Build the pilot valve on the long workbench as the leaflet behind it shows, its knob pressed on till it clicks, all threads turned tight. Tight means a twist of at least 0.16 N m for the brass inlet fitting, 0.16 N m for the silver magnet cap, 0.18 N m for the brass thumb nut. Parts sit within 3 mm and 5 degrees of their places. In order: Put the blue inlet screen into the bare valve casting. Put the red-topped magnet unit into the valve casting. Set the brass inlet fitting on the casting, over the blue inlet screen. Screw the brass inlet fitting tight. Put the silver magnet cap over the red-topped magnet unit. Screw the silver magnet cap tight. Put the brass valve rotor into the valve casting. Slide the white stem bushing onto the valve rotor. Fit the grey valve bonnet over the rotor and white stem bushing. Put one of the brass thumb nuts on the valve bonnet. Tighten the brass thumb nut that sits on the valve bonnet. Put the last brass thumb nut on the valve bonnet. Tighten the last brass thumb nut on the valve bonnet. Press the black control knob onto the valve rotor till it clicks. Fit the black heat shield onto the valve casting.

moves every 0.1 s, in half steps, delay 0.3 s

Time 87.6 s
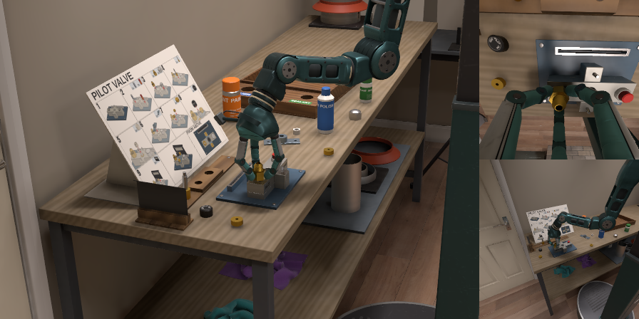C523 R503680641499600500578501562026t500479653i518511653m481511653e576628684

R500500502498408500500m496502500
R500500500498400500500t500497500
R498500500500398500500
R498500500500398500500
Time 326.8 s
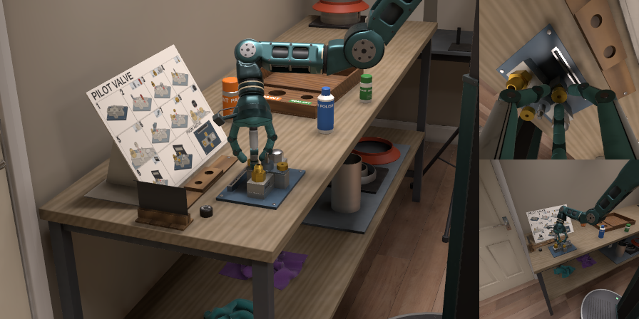C523 R501680658500600500496500600036t500474652i523513652m478513652e566616667

hold
R500498500
hold
R500494500
R500482500
R501466498
R503452497
R505448488498498506500t500497500i502501500m497502500
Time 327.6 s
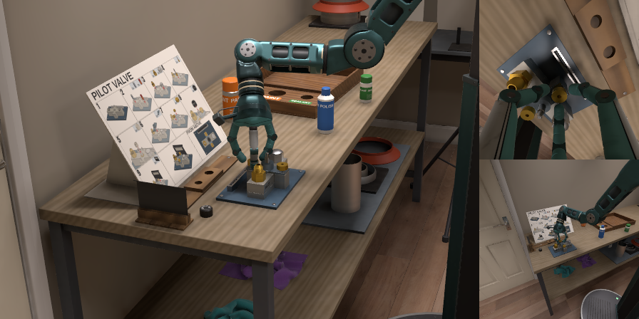C523 R501680658500600500496500600036t500473652i523513653m477513652e566616667

R510456469496498517500
R516468453494496526500i502501500
R522480443490496531500
R522484440490494534500
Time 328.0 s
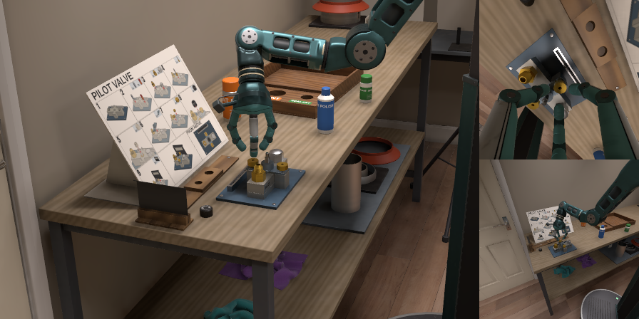C523 R501671657498600499496501600037t500473652i524514653m477513652e567617667

R522490440490494534500
R519490440490496536500
R520490439490496536500
R521490444491496532500
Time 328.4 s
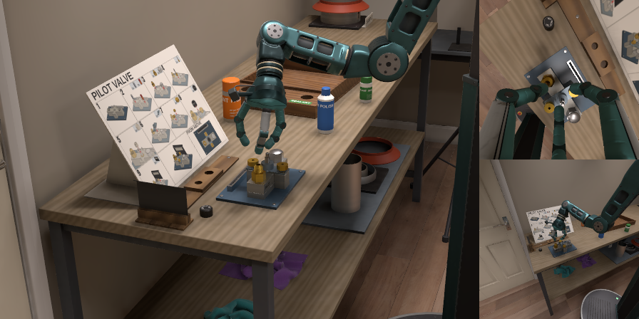C523 R504666646478597494492505600042t500471652i525515653m474515652e580624663

R517492454494496526500
R511496468495498519500
R504498483497498510500
hold
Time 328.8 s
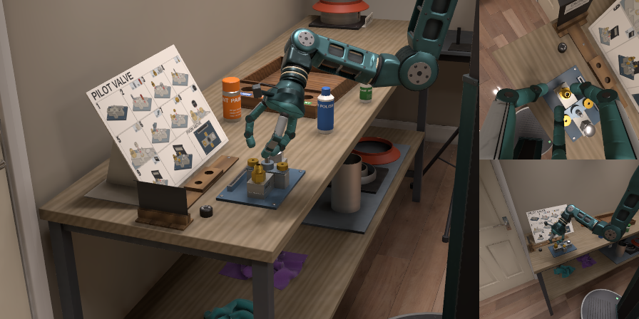C523 R507663635457590488488508599042t500471652i525515653m474515652e596628660

hold
hold
hold
hold
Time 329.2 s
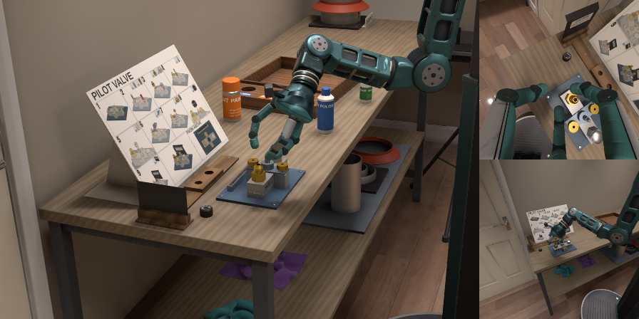C523 R509662630448584484485509598042t500471652i525515653m474515652e601629660

R500502500
hold
hold
hold
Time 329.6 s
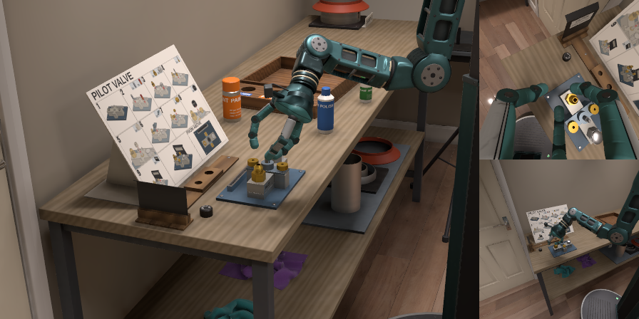C523 R509662630448584484485509598042t500471652i525515653m474515652e601629660

B500500502
B500500510
B500500522
B500500537
R501500498 B500500550
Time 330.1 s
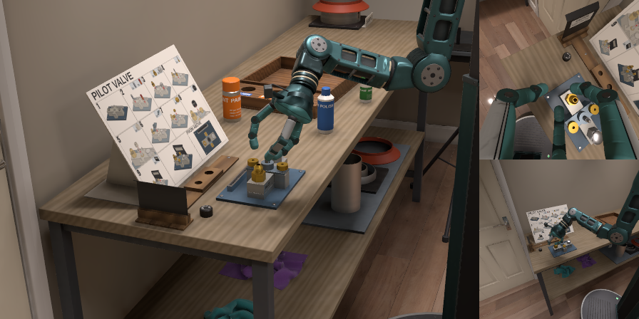C523 R509663630448584484485509598042t500471652i525515653m474515652e601629660

B500500561
B500500569
R501500499 B500500575
B500500580
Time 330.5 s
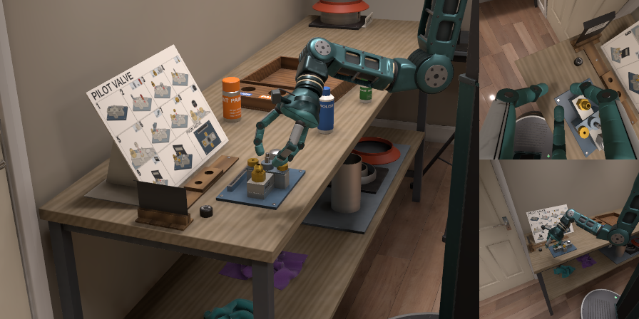C523 R512663621449584480478510597042t500471652i525515653m474515652e602629657

B500500582
B500500581
B500500577
B500500571
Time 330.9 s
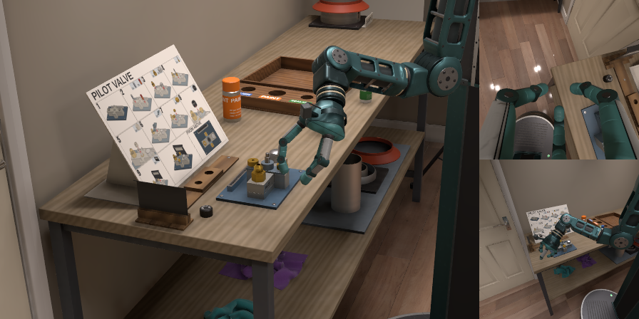C523 R526663595455584470457509590042t500471652i525515653m474515652e605629652

R500500500 B500500563
B500500553
B500500541
R498500501 B500500528
